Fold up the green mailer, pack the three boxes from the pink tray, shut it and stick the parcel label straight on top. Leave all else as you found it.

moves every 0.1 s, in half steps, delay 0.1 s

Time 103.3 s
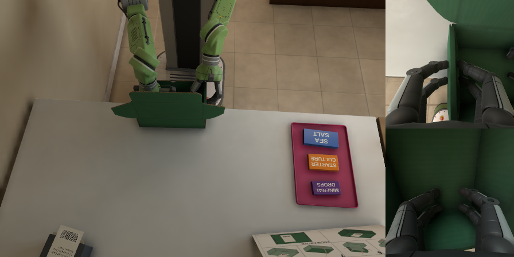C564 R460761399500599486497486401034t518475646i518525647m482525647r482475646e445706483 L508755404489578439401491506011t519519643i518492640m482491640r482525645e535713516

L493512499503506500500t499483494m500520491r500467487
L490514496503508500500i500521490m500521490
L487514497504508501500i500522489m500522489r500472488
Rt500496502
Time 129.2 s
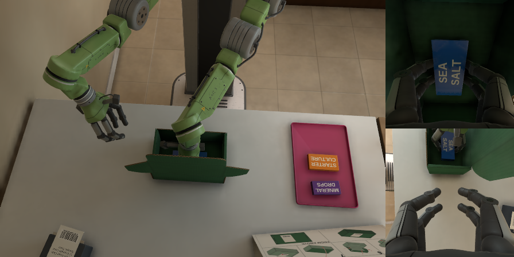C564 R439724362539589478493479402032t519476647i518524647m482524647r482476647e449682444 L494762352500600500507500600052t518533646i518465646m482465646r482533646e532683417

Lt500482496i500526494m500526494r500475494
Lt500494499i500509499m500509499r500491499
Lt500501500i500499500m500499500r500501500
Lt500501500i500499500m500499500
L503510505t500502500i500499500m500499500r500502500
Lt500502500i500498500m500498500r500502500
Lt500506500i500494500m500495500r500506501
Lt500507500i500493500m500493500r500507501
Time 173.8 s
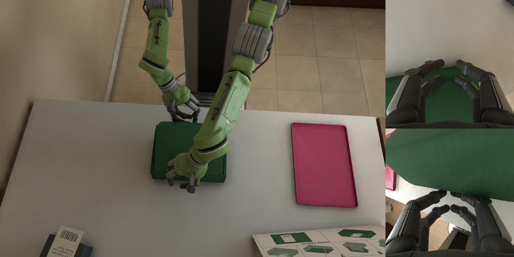C564 R495748384545582465411544489005t518488644i518509643m482508643r482492643e468710482 L485743329462592490408463512021t519518647i518482646m482480647r482518646e538675406

R500468476i500505502m500506502r500494502
R500472473t500497502i500505502
R501482469m500503501r500497501
R499488467t500498501i500503501m500503501r500497501
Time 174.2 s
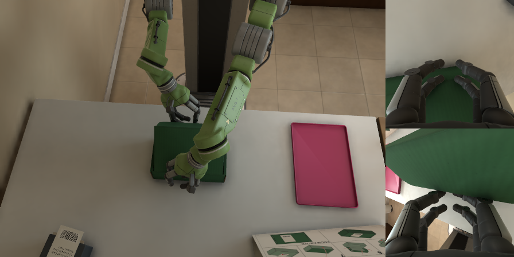C564 R495742379544582464411543489012t518485645i518513645m482514645r482486645e468708476 L485743329462592490408463512021t519518647i518482646m482481647r482518646e538675406

R500494479
Ri500502501
R500498500t500499500i500502500e500508494 Le500500500
Ri500502500
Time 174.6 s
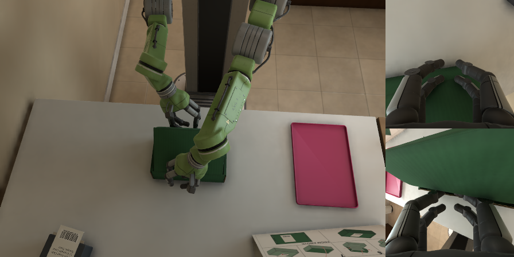C564 R495741374544582464411543489016t518483646i518515646m482517646r482483646e468708472 L485744328462592490408463512021t519518647i518482646m482481647r482518646e538675406

hold
Rm500501500 L503498508
L514478512
L524456518500496500500e516510522
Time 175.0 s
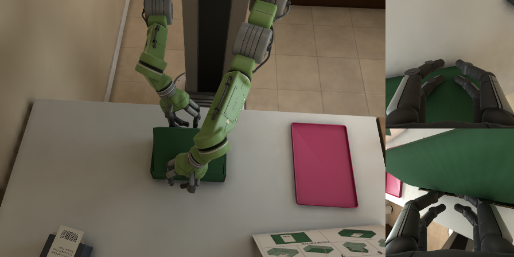C564 R495741374544582464411543489017t518483646i518516646m482517646r482483646e468709471 L485743329462592490408463512021t519518647i518482646m482481647r482518646e538675407

R502498501506500502500e500498497 L532446533e521516534
R503498500516502506500e501500487 L534450546e524516540
R503498497520502507500 L534454552
R501498496520500507500 L531460549
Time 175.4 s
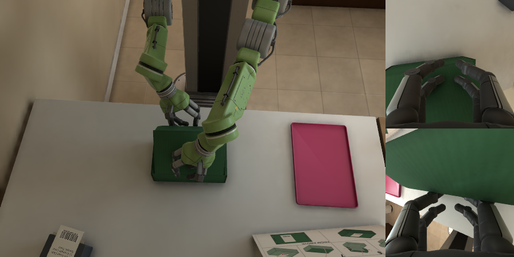C564 R495740374543584468410542491018t518483646i518517646m482518646r482483646e468708469 L491733335462592488408463511021t519518647i518482646m482482646r482518646e543679414

R494498500514500505500 L521482537
R488498505510500504500 L509504524m500497501
R485496508507500501500 L501514520m500496501
R483496507506500500500t501499501i500501501m500501501r500498501 L501518520m500494502
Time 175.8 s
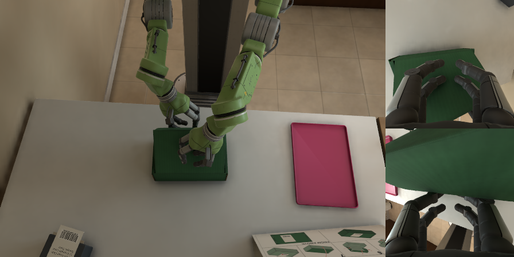C564 R493741374540589478408540496019t518482646i518517646m482518646r482483646e468705463 L496728342462592488408463511021t519518647i518482646m482486645r482518646e546681421

R482496505506502500500 L501522520m500492503
R483494501506502500500t501499500 L501524520m500489504
R484496500506500500500 L501526517m500487505
R486496501t501500499 L502524515m500486505
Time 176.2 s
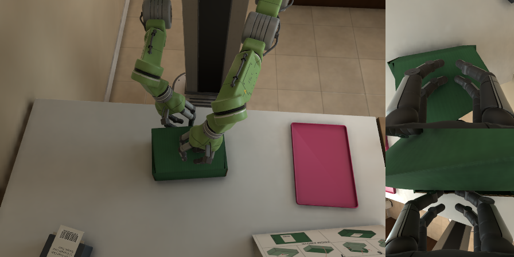C564 R490741376540590482408540498021t518481647i518518647m482519647r482482647e467704462 L496730345462592488408463511021t519518647i518482646m482489643r482518646e547683424

R492496503503500500500 L502516510m500487505
Lm500486504
Ri500500499 Lm500486504
R501498498 Lm500486504
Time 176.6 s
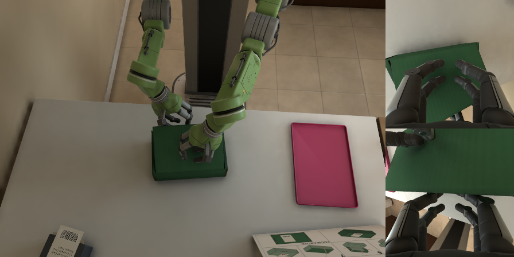C564 R488741376540590484408540499021t518481646i518519647m482519647r482482647e467703461 L495733346462592489408463511021t519518647i518482646m482485646r482518646e547684425

Rt501497500i500503499m500503500r500497500 L503508503501498498500m500485504
R502498501t501495500i500505500m500504500r500496500 L505514504501488498500m500485504
R500496506i500505500 L505522507500478500500m500486503
R499496510t501495501i500502501 L505524510500482500500
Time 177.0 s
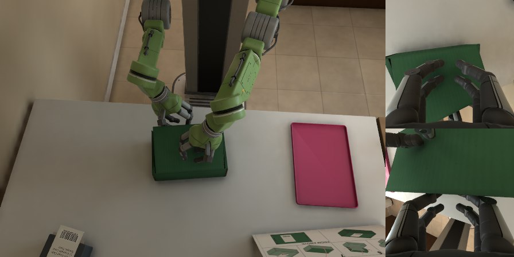C564 R488741377540590484408540499026t519479646i518521646m482521647r482479647e467703461 L496734346463592487407463505021t519518647i518482646m482482647r482518646e547684426

R499494513 L502522513
R497488524 L501522514
R491482532499500502500 L501522514
R477478520491494513500 L501518511
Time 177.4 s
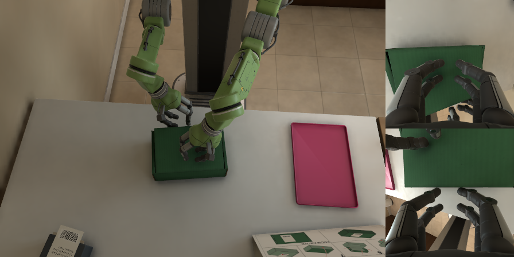C564 R487740381540590484408540498031t519476647i518523647m482523647r482478647e467703465 L496737348464592485407463499021t519518647i518482646m482477648r482518646e548687429

R464474498483484525500t499502500 L502518510m500494501
R455474487482480532500 L501516508m500496501
R454474483482480532500 L501516508m500498501
R455476484482480532500 L501516508m500499500
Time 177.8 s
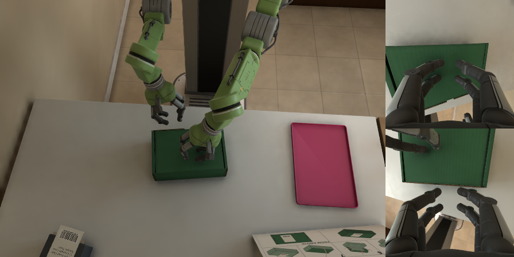C564 R478735380525594477404522484029t519477647i518523647m482523647r482478647e467703467 L496740349464592485407463500021t519518647i518482646m482474648r482518646e548689430

R458478487481480531500 L499518510m500500501
R462480488479480532500 Lm500500501
R464486490479482532500 L499506507m500499502
R467490489481482531500 L505476507
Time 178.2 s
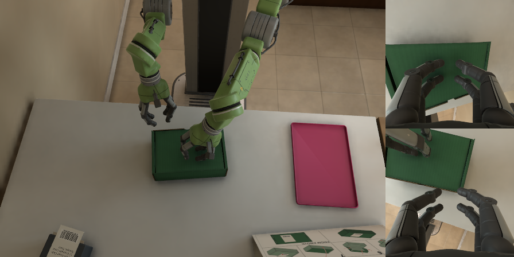C564 R469730376507594466405495468029t518477647i518523647m482523647r482478647e467705467 L496741350464592485407463500021t519518647i518482646m482480647r482518646e548689431

R471494491482480532500 L517440507
R474494493481480534500 L533420508500500500500m500501499
R477496496479480532500 L550428510503500497500m500503498
R480498496479480532500 L566450513505500491500
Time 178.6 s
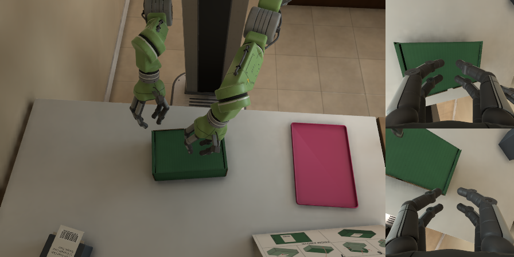C564 R462729374491588453415468458029t518477647i518523647m482523647r482478647e468710471 L501729351464592485407464500021t519518647i518482646m482479648r482518646e550686432

R478500494479482532500 L576470516509498484500m500502499
R477500493479482532500e500516521 L581488520511498478500e513486498
R474500493479480532500 L582500522512498474500
R476500494479480532500 L584504523512498474500
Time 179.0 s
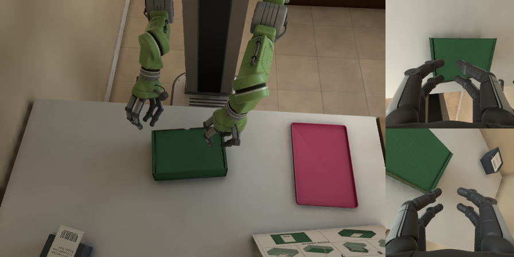C564 R456729371479576439433443453029t518477647i518523647m482523647r482478647e468714478 L518724355476596490403475497021t519518647i518482646m482481647r482518646e554682433

R476500494479480532500 L584502523512500474500
R477500496479480532500 L585504524512500471500
R477500496479480532500 L579504522512498474500
R476500494479480532500 L549502514507498483500
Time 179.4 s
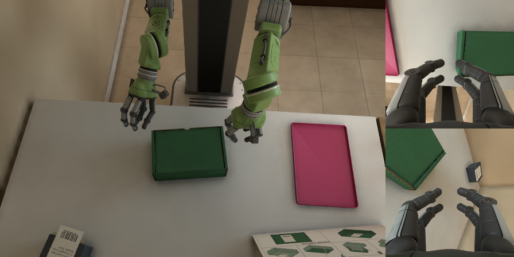C564 R451728370473560425456423454029t518477647i518523647m482523647r482478647e468718487 L536725360495600498400495494021t519518647i518482646m482481647r482518646e556679434

R474502493479480532500 L519500506
R474502493479480532500
R476502494481482528500
R486500498487490518500
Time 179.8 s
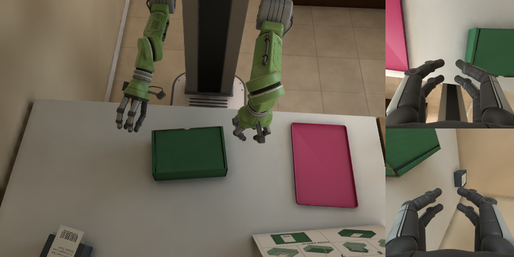C564 R445728367472542414483410461029t518477647i518523647m482523647r482478647e469720496 L541725361500600500400500494021t519518647i518482646m482481647r482518646e557678435

R496498502
hold
hold
hold
hold
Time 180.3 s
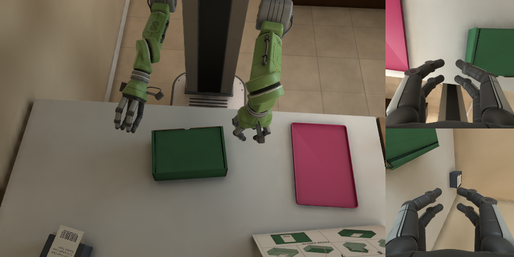C564 R444728367473538411489407464029t518477647i518523647m482523647r482478647e470720498 L540725361500600500400500494021t519518647i518482646m482481647r482518646e557678434

hold
R499498502
hold
R500498503
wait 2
B501497500
B503487501
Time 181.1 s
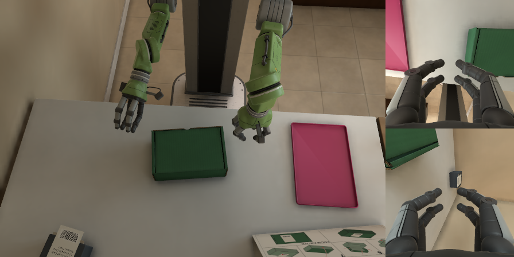C564 R444728367473538411489407464029t518477647i518523647m482523647r482478647e470720498 L540725361500600500400500494021t519518647i518482646m482481647r482518646e557678434

B505473501
B507460501
B509451501
B510448502
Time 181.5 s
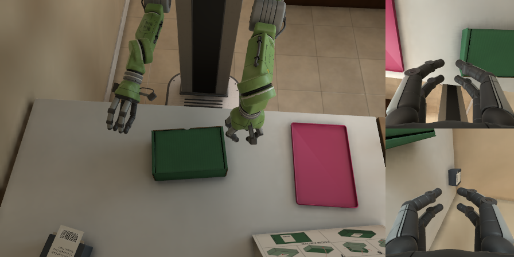C564 R435727366473537411489407464029t518477647i518523647m482523647r482478647e459720496 L532725359499600500400499493021t519518647i518482646m482481647r482518646e547678433

R496500502500498500500 B510449502
B509455501
B507466501
B504480501
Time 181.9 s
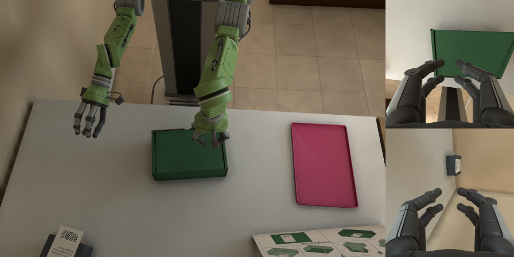C564 R411728362474538411489407464029t518477647i518523647m482523647r482478647e437720494 L508725357501600500400501493021t519518647i518482646m482481647r482518646e525678431

B501492500
hold
hold
hold
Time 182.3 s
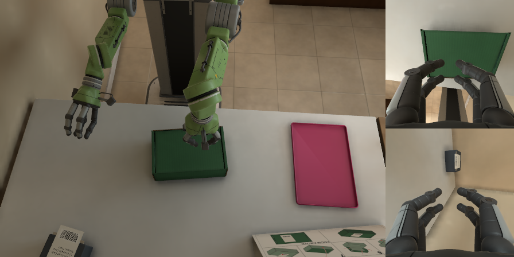C564 R407728362474538411489407464029t518477647i518523647m482523647r482478647e432720493 L504725356500600500400500493021t519518647i518482646m482481647r482518646e520678430

hold
hold
hold
hold
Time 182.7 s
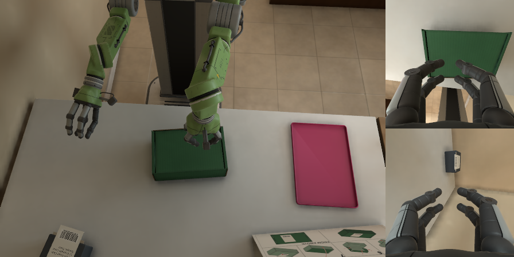C564 R407728362474538411489407464029t518477647i518523647m482523647r482478647e432720493 L504725356500600500400500493021t519518647i518482646m482481647r482518646e520678430

hold
hold
R507502458 L510498498
R512508417 L515500495
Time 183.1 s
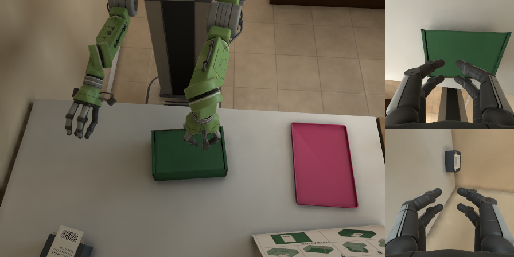C564 R407728362474538411489407464029t518477647i518523647m482523647r482478647e432720493 L504725356500600500400500493021t519518647i518482646m482481647r482518646e520678430

R515510398 L518500492
R515510398 L519500490
R515508401 L521498494
R515506404 L521498497
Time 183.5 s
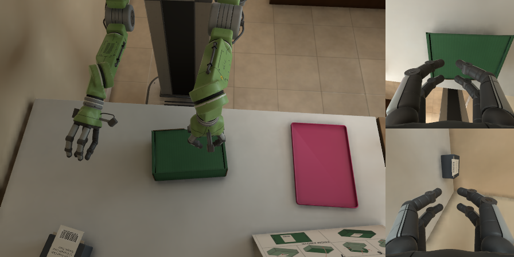C564 R409730342474538411489407464029t518477647i518523647m482523647r482478647e430722473 L507725354500600500400500493021t519518647i518482646m482481647r482518646e521678429

R515508404 L520498496
R512514404 L519498493
R504530410500500500500 L519500493
R498544421 L519500493
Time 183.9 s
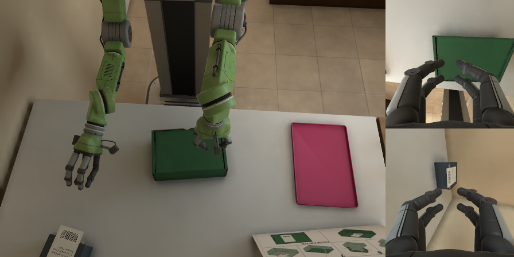C564 R412733320474537411489407464029t518477647i518523647m482523647r482478647e430719453 L512725353500600500400500493021t519518647i518482646m482481647r482518646e523678428

R495540448 L519498493
R496526475 L518496495
R497512495 L511498499
L505498504
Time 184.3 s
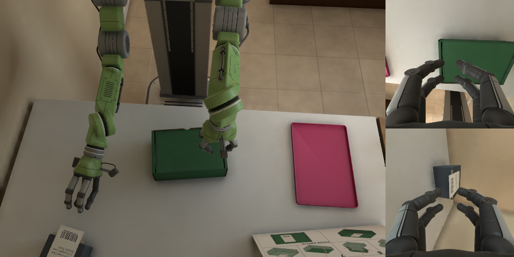C564 R411741308473538411489407464029t518477647i518523647m482523647r482478647e429717441 L516725350500600500400500493021t519518647i518482646m482481647r482518646e524677426

hold
hold
hold
hold
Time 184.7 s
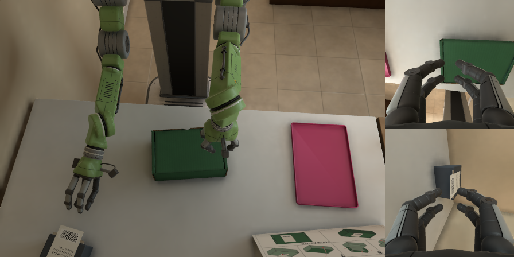C564 R411741308474537411489407464029t518477647i518523647m482523647r482478647e429716441 L516725351500600500400500493021t519518647i518482646m482481647r482518646e524677426

hold
R499498502 L499498502
hold
hold
L500500503
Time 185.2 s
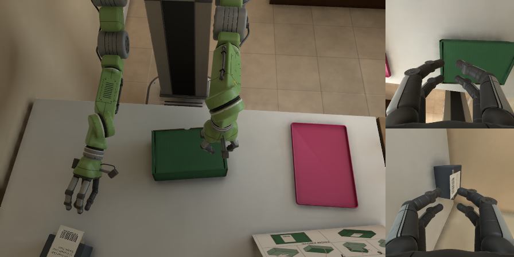C564 R411742307474538411489407464029t518477647i518523647m482523647r482478647e429716441 L516725350500600500400500493021t519518647i518482646m482481647r482518646e524677426

hold
R498504493497500500500t500506500i500494500m500494500r500505500
R494514476
R489520464496498502500t500502499i500498499m500498499r500502499
R487520460496498502500t500506498i500490497m500490497r500510497
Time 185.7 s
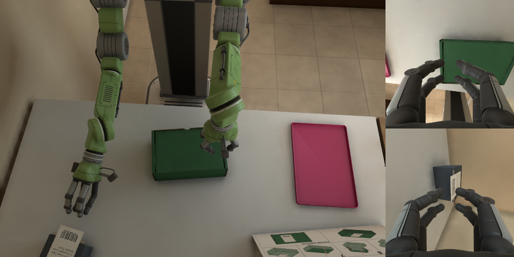C564 R410744304474536411490407465020t518482647i518518647m482518647r482481647e429716438 L516725350500600500400500493021t519518647i518482646m482481647r482518646e524678426

R489518458t500501500i500499500m500499500r500502500
R487510457497500500500
R489502464i500503501
R493500478
